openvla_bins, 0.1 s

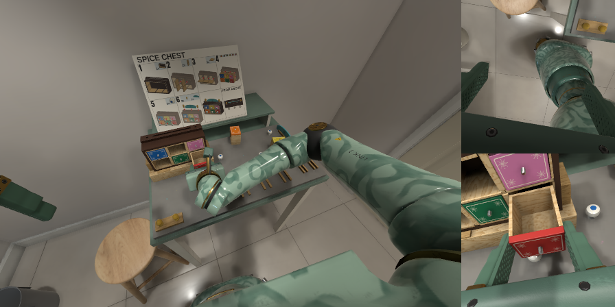R -104 44 552, -31 -27 91, 94 -26 24, 55. L -327 96 210, 0 67 74, 96 -20 18, 110. Base. Head -16 48. Camera 1346, 0 -67 -74

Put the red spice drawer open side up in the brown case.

127 126 129 128 128 128 104 128 128 128 128 128 128 255 128 128 128 128 128
